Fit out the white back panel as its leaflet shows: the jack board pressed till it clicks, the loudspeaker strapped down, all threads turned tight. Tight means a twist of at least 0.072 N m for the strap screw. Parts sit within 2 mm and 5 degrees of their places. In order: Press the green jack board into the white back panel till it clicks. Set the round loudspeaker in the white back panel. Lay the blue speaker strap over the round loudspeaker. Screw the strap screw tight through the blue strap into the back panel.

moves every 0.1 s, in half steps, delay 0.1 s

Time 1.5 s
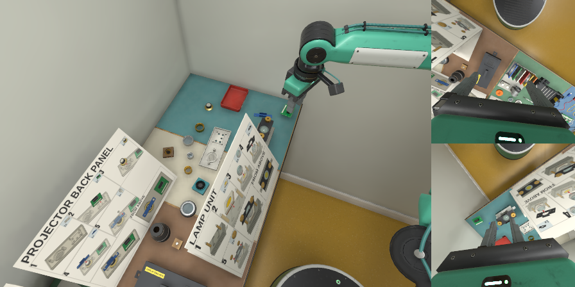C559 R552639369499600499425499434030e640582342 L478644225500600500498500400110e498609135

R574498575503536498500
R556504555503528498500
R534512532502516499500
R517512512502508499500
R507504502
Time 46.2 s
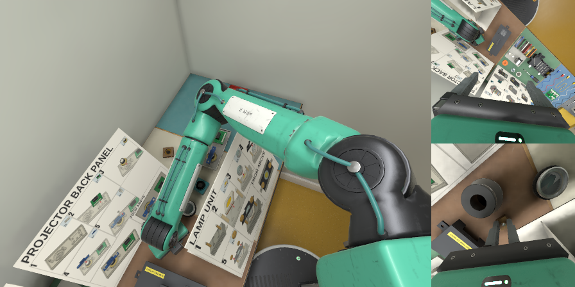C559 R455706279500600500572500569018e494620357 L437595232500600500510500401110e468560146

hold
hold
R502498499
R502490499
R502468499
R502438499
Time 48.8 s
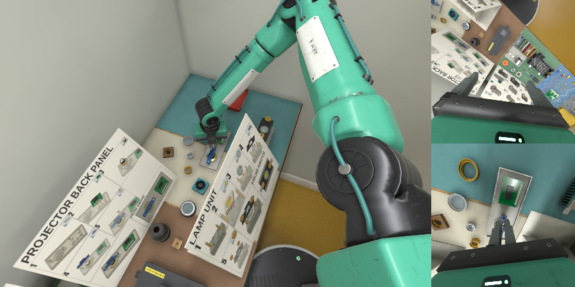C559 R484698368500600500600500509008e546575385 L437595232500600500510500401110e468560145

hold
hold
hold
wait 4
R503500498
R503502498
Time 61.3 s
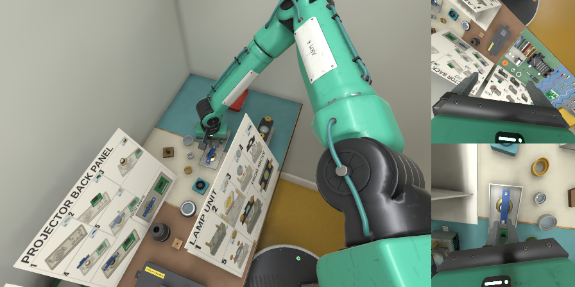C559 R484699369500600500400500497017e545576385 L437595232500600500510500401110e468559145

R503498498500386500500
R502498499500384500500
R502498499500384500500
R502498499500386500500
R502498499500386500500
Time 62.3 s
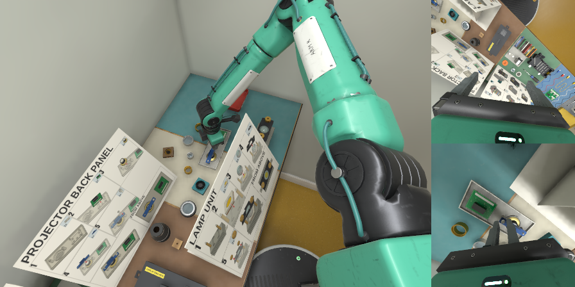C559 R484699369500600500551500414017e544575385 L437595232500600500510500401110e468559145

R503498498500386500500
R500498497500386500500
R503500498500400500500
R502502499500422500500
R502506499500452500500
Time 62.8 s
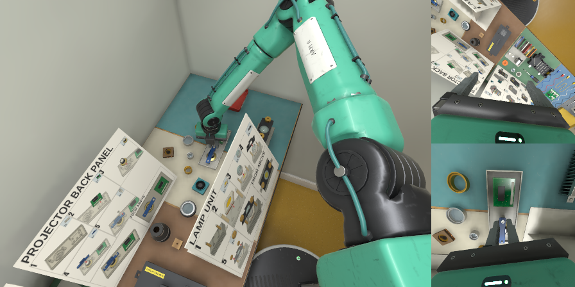C559 R484700369500600500600500493017e545576385 L437595232500600500510500401110e468559145

R502510499500478500500
R502508499
R502504499500500500483
hold
R503498498
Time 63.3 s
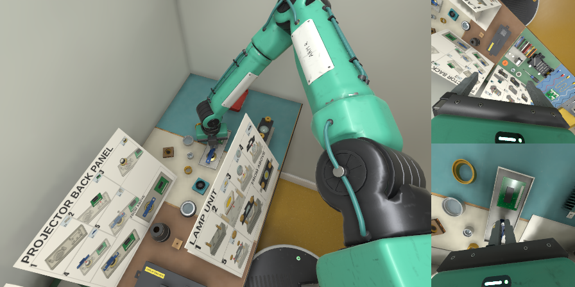C559 R484702369500600500600500509008e543577385 L437595232500600500510500401110e468559145

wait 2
R503500498500520500500
R503504498500548500500
R503504498500578500500
R503504498500604500500
R503504498500618500500
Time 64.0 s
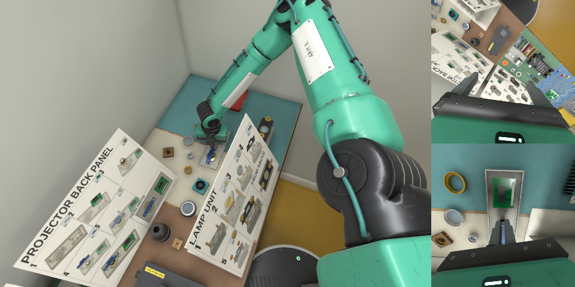C559 R484702369500600500597500477008e543577385 L437595232500600500510500401110e468559145

R503504498500624500500
R503504498502624499500
R503504498502624499500
R503504498500624500500
R503504498500624500500
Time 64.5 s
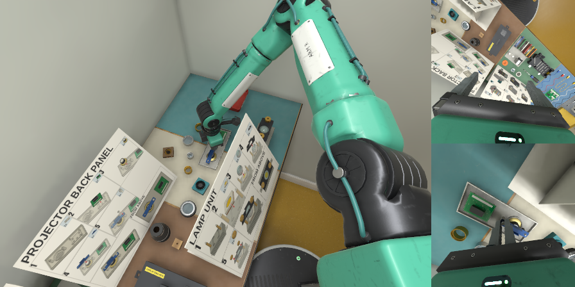C559 R484702369500600501525501403008e543577385 L437595232500600500510500401110e468559146

R503504498500624500500
R503504498500624500500
R503504498500624500500
R503504498500624500500
R503504498500624500500
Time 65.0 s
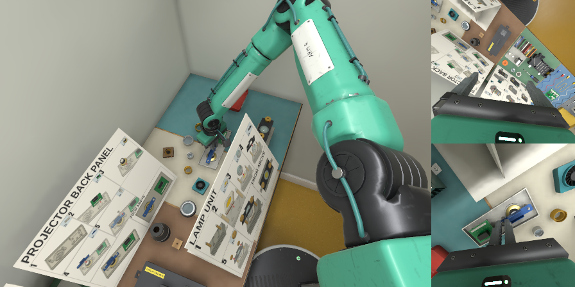C559 R484702369500600500424500435008e543577385 L437595232500600500510500401110e468559146

R503504498500624500500
R503504498500624500500
R503504498500622500500e500512500 Le500500503
R503504498500610500500
R503504498500592500500
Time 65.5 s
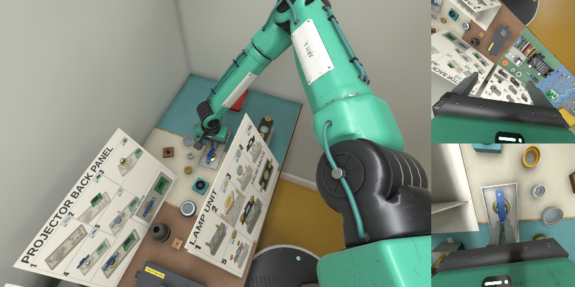C559 R484702369500600500408500538008e543577385 L437595232500600500510500401110e468559145

R503504498500562500500
R503504498502528499500
hold
hold
R502498499
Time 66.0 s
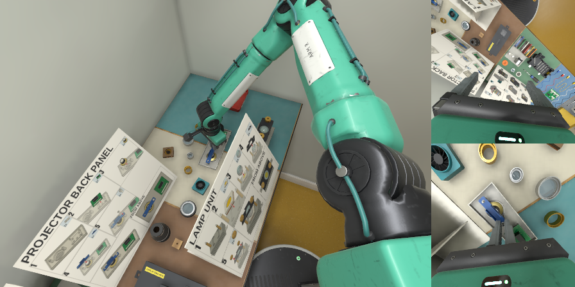C559 R484702369500600500435500576008e544577385 L437595232500600500510500401110e468559145

hold
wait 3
R502498499500500500510
R502498499500500500505
hold
hold
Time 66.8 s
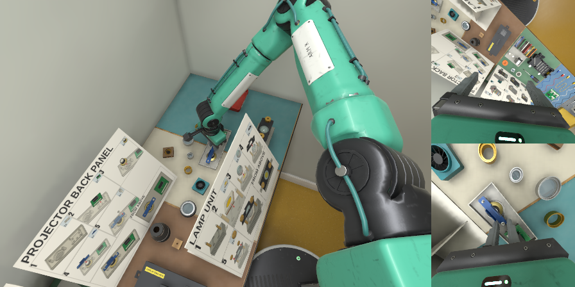C559 R484702369501600500435500576016e544577385 L437595232500600500510500401110e468559145

R503492498501494502500
R503484498500482500500
R503480498498456501500
R502488499498420501500
R502496499500396500500
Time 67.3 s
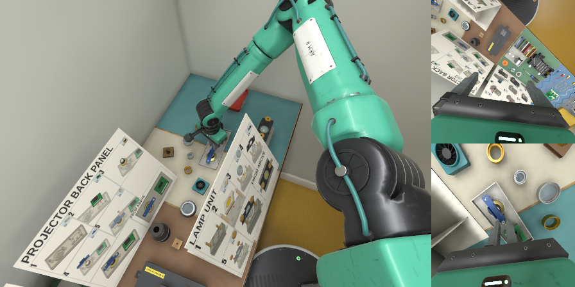C559 R484700369500600500424500565013e545576385 L437595232500600500510500401110e468559145

R502498499500388500500
R502498499500386500504
R503498498500384500500
R503498498500384500500
R502496499500386500500
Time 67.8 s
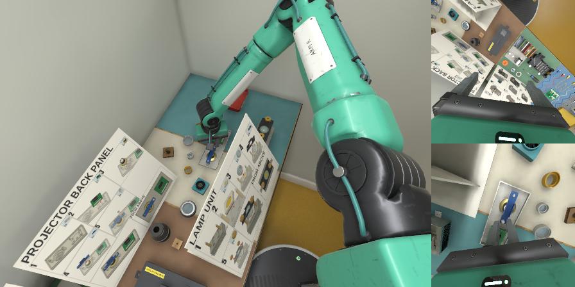C559 R484700369500600500404500471017e544575385 L437595232500600500510500401110e468559145

R502498499500386500500
R502498499500386500500
R500498497500384500500
R503496498500384500500
R503498498500386500500
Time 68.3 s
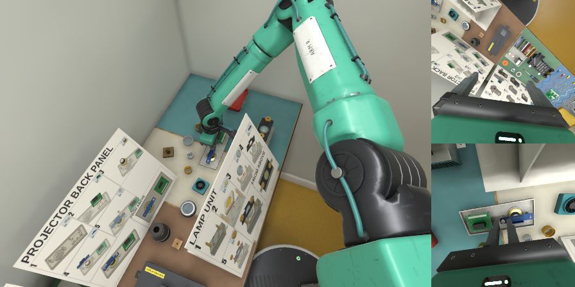C559 R484699369500600500477500403017e544575385 L437595232500600500510500401110e468559145

R502498499500386500500
R502498499500386500500
R503498498500386500500
R503498498500386500500e504506502
R502496499500384500500
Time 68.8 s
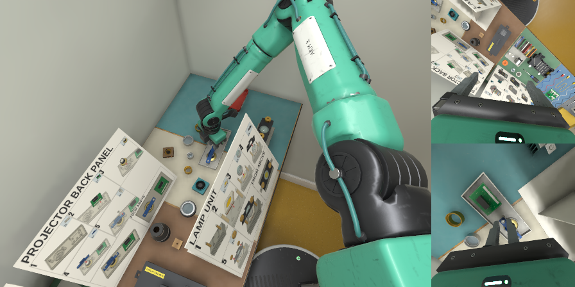C559 R484700369500600500572500430017e544575385 L437595232500600500510500401110e468559145

R500498497498394501500
R504502499500418500500
R502506499500446500500
R502510499500474500500
R502510499
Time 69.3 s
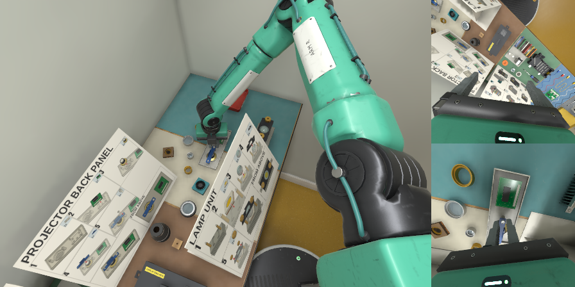C559 R484700369500600500600500505017e544576385 L437595232500600500510500401110e468559145

R503506498
R503500498500500500483
hold
hold
hold
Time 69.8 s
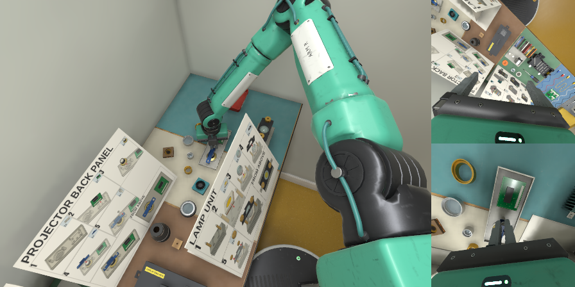C559 R484702369500600500600500509008e543577385 L437595232500600500510500401110e468559145

R502498499500514500500
R502502499500542500500
R502504499501572502500
R503504498503600500500
R503504498502616499500
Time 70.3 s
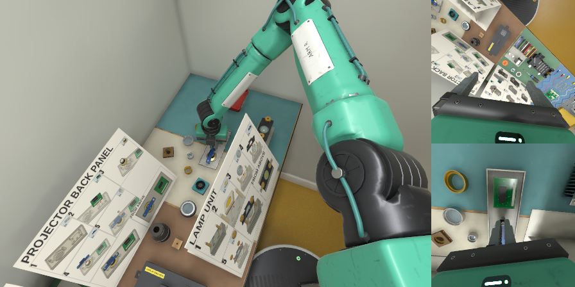C559 R484702369500600500598500481007e543577385 L437595232500600500510500401110e468559145

R503504498499622498500
R503504498500624500500
R503504498500624500500
R503504498500624500500
R503504498500622500500
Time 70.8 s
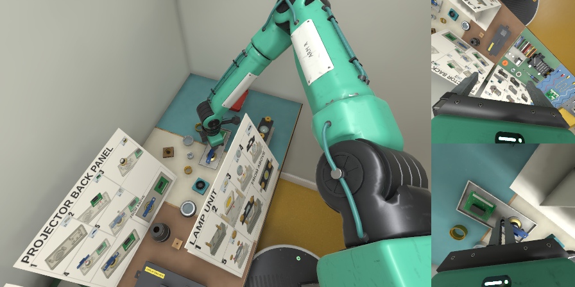C559 R484702369500600500529500404007e543577385 L437595232500600500510500401110e468559145

R503504498500622500500
R503504498500624500500
R503504498500624500500
R502504496500624500500
R502504496500624500500
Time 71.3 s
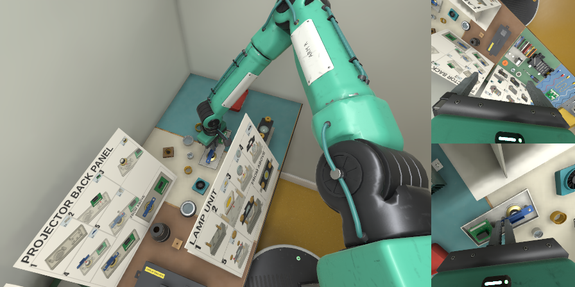C559 R484702369500600500428500431007e543577385 L437595232500600500510500401110e468559145

R502504496500622500500
R502504496500622500500
R502504496500624500500
R502504496500614500500
R502504496500596500500
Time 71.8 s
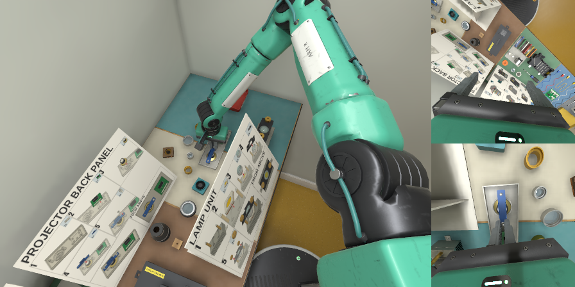C559 R484702369500600500406500534007e543577385 L437595232500600500510500401110e468559145

R502504496500568500500e503512500 Le500500503
R502504496500534500500
hold
hold
hold
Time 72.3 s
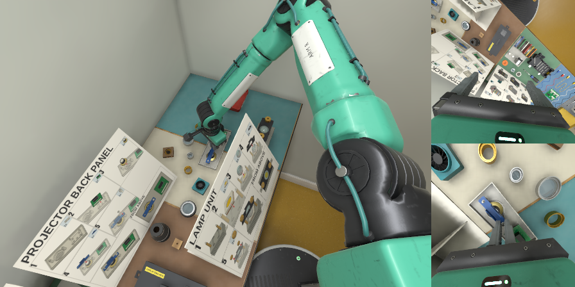C559 R484702369500600500435500576007e543577385 L437595232500600500510500401110e468559145

R502498499500500500500
hold
hold
hold
R502498499500500500510
R502498499500500500505
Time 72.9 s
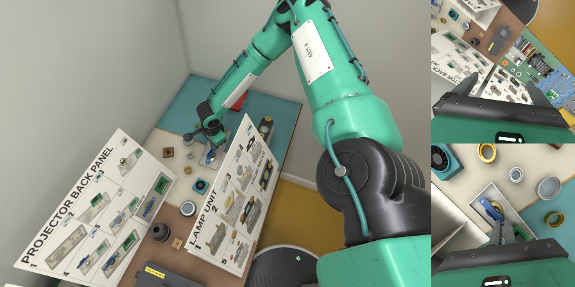C559 R484702369500600500435500576007e543577385 L437595232500600500510500401110e468559145

hold
hold
R503494498500496500500
R503484498500484500500
R503478498500462500500
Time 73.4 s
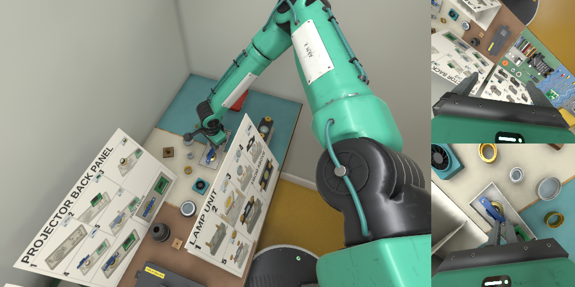C559 R484702369500600500433500574012e544577385 L437595232500600500510500401110e468559145

R503484498500428500500
R503494498498400501500
R502498499498388501500
R502498499500386500504
R502498499500384500500
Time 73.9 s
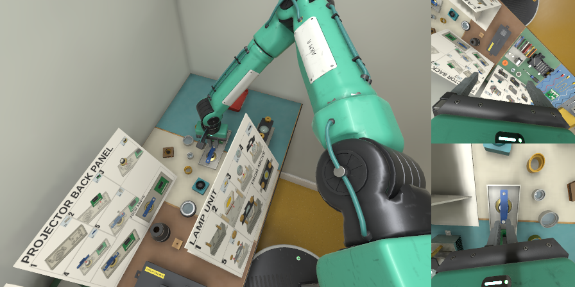C559 R485699369500600500400500506012e545575385 L437595232500600500510500401110e468559145

R502498499500384500500
R502498499500386500500
R503498498500386500500
R503498498500386500500
R502498499500384500500
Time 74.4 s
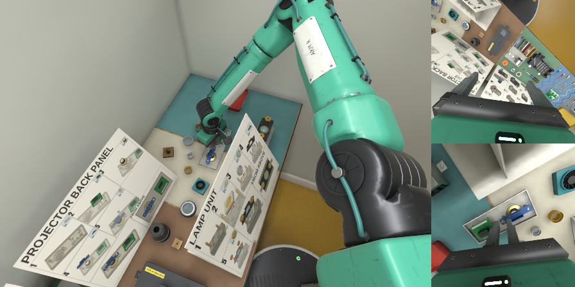C559 R485700369500600500444500417016e544575385 L437595232500600500510500401110e468559145

R502498499500384500500
R503498498498386501500
R503496498498386501500
R502496499500386500500
R502498499500386500500
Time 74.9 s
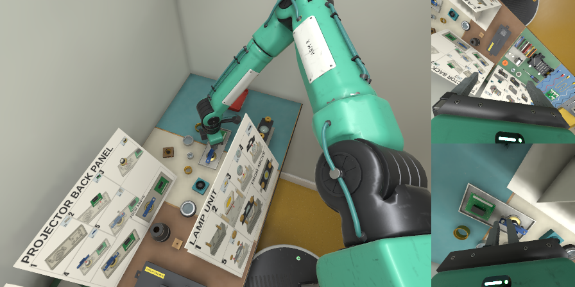C559 R485699369500600500544500410016e544575385 L437595232500600500510500401110e468559145

R502498499500384500500e501510502
R502498499500384500500
R500498497501392502500
R504502499500414500500
R503504498500440500500
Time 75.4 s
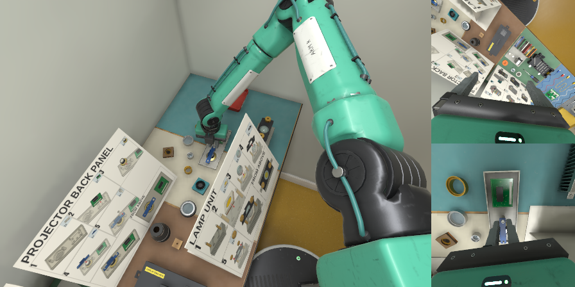C559 R485700369500600500599500488016e544575385 L437595232500600500510500401110e468559145

R502510499500470500500
R500512497
R503508498500498500500
R503500498500500500483
hold
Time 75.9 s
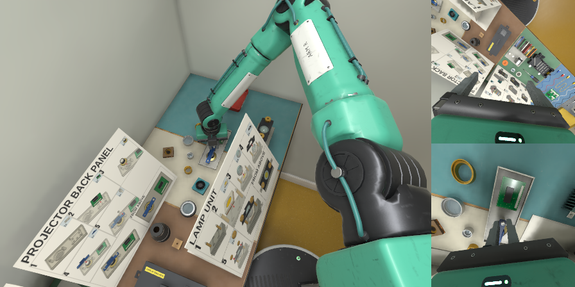C559 R485702369501600500600499509016e543577385 L437595232500600500510500401110e468559145

hold
hold
R502498499501508502500
R502502499501534502500
R503504498500566500500
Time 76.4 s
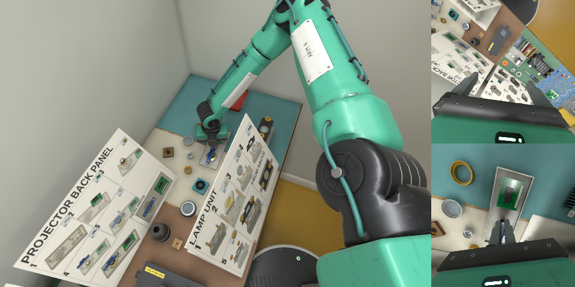C559 R484702369500600500600500503008e543577385 L437595232500600500510500401110e468559145

R503504498500596500500
R503504498500614500500
R503504498500622500500
R503504498500624500500
R503504498500624500500
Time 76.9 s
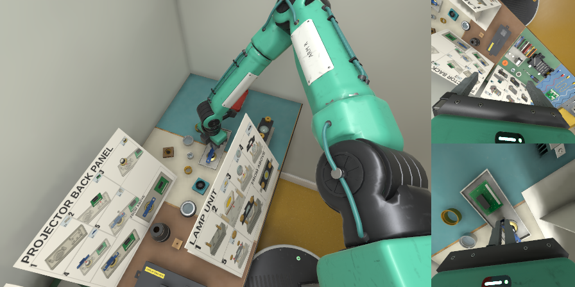C559 R484702369500600500562500422008e543577385 L437595232500600500510500401110e468559145

R503504498500624500500
R503504498500624500500
R503504498500622500500
R503504498500622500500
R503504498500624500500
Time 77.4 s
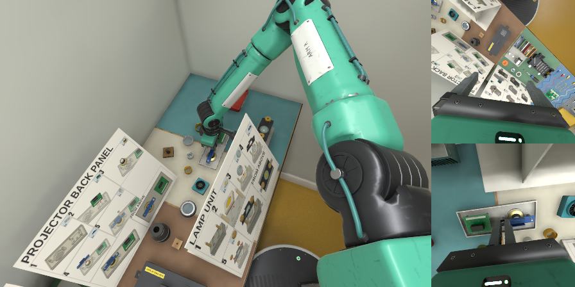C559 R484702369500600500458500409008e543577385 L437595232500600500510500401110e468559145

R503504498500624500500
R503504498500624500500
R503504498500624500500
R503504498500624500500
R503504498500622500500
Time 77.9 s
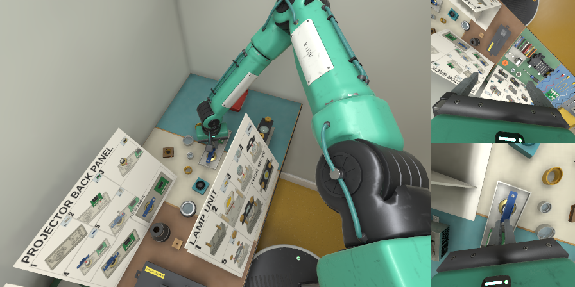C559 R484702369500600500400500497008e543577385 L437595232500600500510500401110e468559145

R503504498500618500500
R503504498500600500500
R503504498500574500500
R503504498500540500500
hold
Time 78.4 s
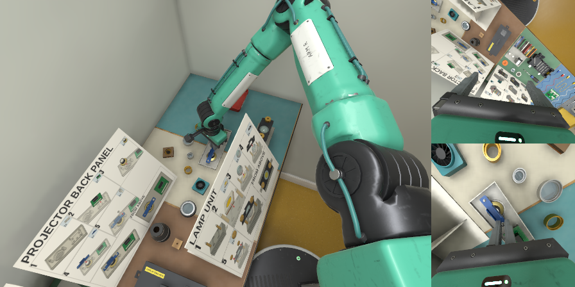C559 R484702369500600500433500574008e543577385 L437595232500600500510500401110e468559145

hold
R502498499
hold
hold
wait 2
R503498498500500500510
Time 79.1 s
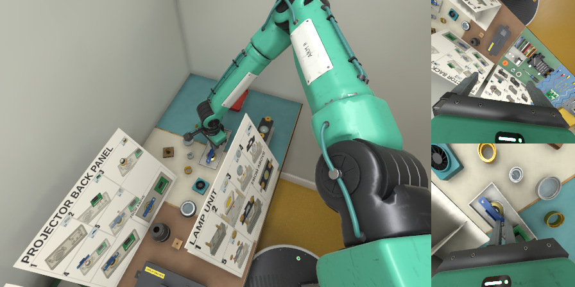C559 R484702369500600500435500576008e543576385 L437595232500600500510500401110e468559145

R503498498500500500505
hold
hold
R502492499500492500500
R502480499500480500500
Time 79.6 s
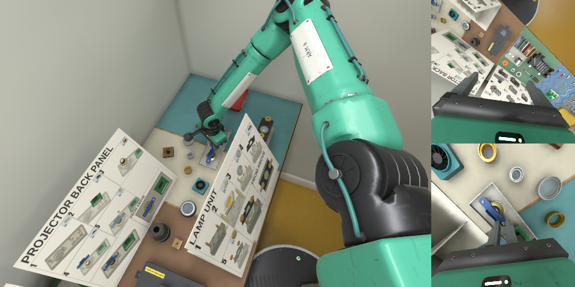C559 R485702369500600500434500575013e543576385 L437595232500600500510500401110e468559145

R502478499500452500500
R503486498500418500500
R503496498500394500500
R502498499500386500500
R502498499500386500504
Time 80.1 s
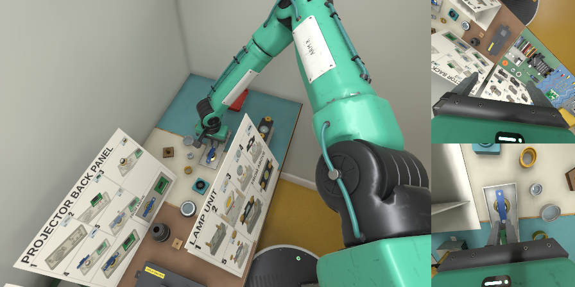C559 R485699369500600500402500520013e544574385 L437595232500600500510500401110e468559145

R502498499500386500500
R502498499498386501500
R502498499498384501500
R502496499500384500500
R503498498500384500500
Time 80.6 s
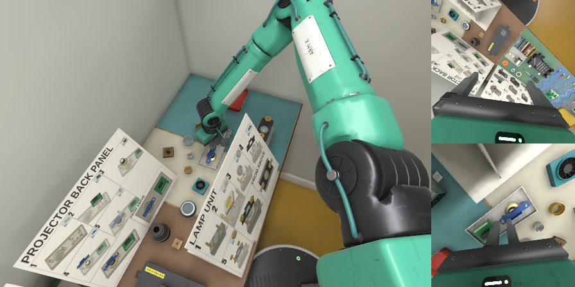C559 R484700369500600500433500426017e543574385 L437595232500600500510500401110e468559145

R503498498500386500500
R502498499500386500500
R502496499500386500500
R503498498500384500500
R503498498500384500500
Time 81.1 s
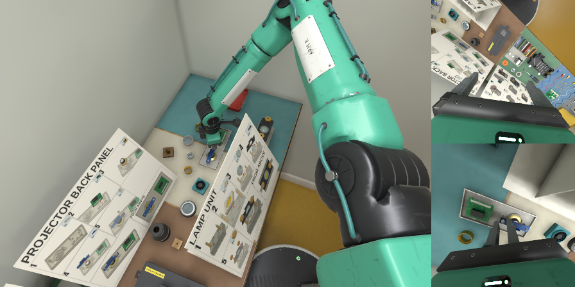C559 R484699369500600500530500405017e543574385 L437595232500600500510500401110e468559145

R502498499500386500500
R502498499498386501500
R502498499498386501500
R502498499500398500500
R502502499501420502500
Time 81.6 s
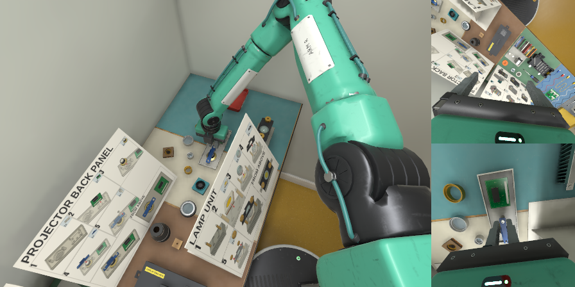C559 R484700369500600500597500477017e542574385 L437595232500600500510500401110e468559145

R503506498501448502500
R503512498500476500500
R502512499
hold
R503500498500500500483
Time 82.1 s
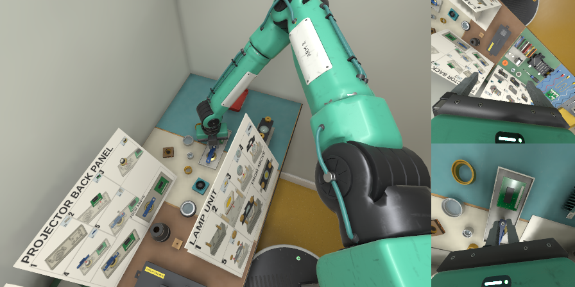C559 R484702369500600500600500509017e542575385 L437595232500600500510500401110e468559145

hold
hold
hold
R500500497501516502500
R500502497501546502500
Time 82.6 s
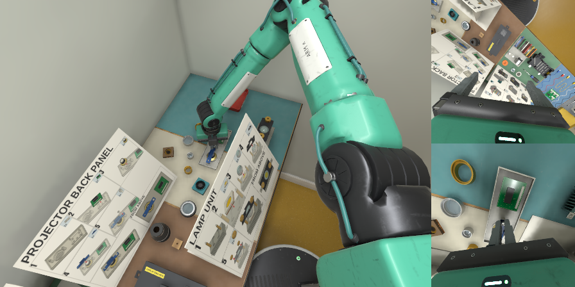C559 R485702369500600500600500508007e542576385 L437595232500600500510500401110e468559145

R502504499500576500500
R502504499500602500500
R502504499500618500500
R502504499500624500500
R502504499500624500500
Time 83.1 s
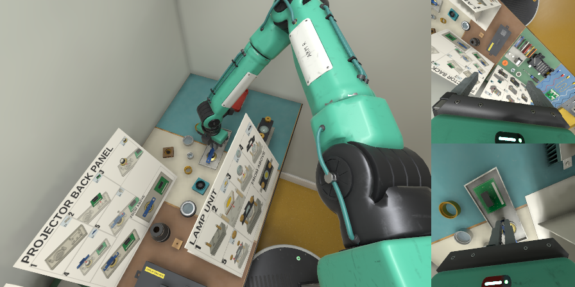C559 R485702369500600500574500433007e541576385 L437595232500600500510500401110e468559145

R502504499500624500500
R502504499500624500500
R502504499500624500500
R502504499502624499500e502514503
R502504499502622499500
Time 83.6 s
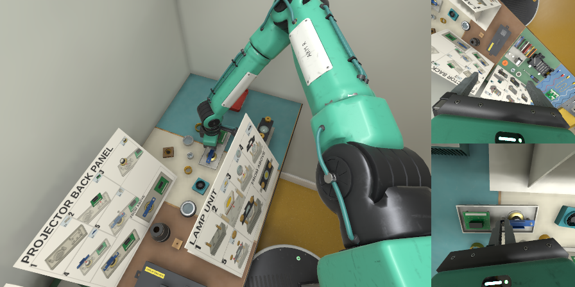C559 R485702369500600500472500404007e541576385 L437595232500600500510500401110e468559146

R502504499501622502500
R502504499501624502500
R502504499500624500500
R502504499500624500500
R502504499500624500500
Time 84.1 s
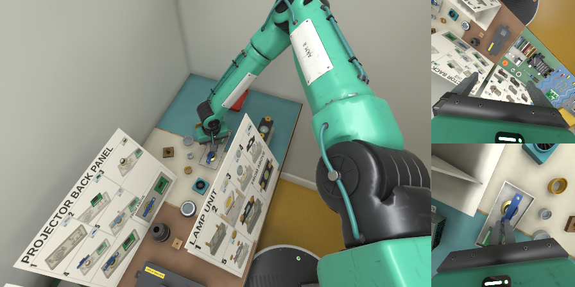C559 R485702369500600500402500481008e542576385 L437595232500600500510500401110e468559145

R502504499500624500500
R502504499500612500500
R502504499500594500500
R502504499502564499500
R503504500502532499500
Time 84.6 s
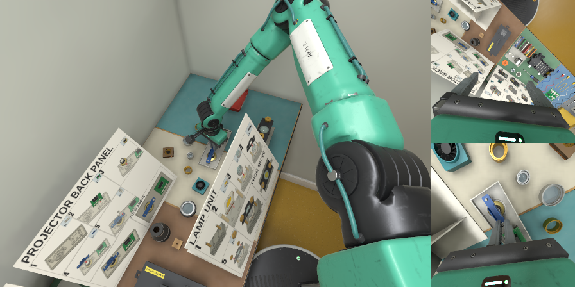C559 R484702369500600500429500570007e542576385 L437595232500600500510500401110e468559145

hold
hold
R502498499
hold
hold
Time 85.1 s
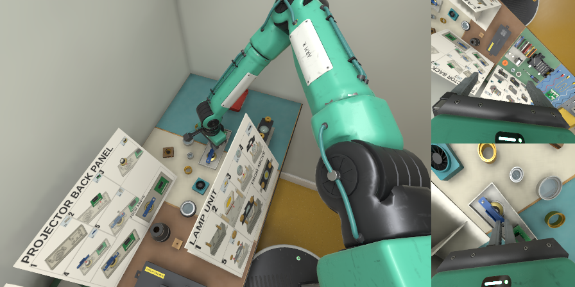C559 R484702369501600500435500576007e542577385 L437595232500600500510500401110e468559145

hold
R502498499500500500510
R502498499500500500505
hold
R503488498501488502500
R503476498501472502500
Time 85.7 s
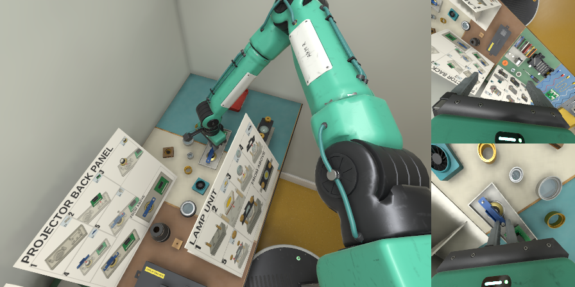C559 R484703369501600500435501576012e542577385 L437595232500600500510500401110e468559145

R503478498500442500500
R503490498498410501500
R502498499498390501500
R500498500500386500504
R502498499500384500500
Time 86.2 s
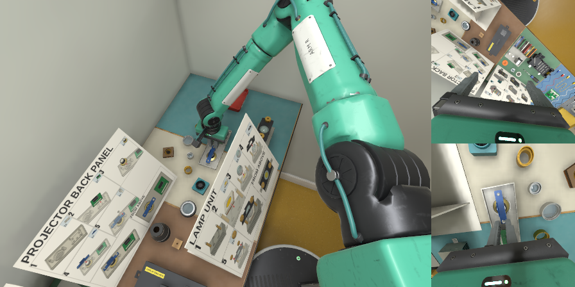C559 R485699369500600500403500525012e543574385 L437595232500600500510500401110e468559145

R503498498500384500500
R503498498500386500500
R502496499500386500500
R502496499500386500500
R502498499500386500500
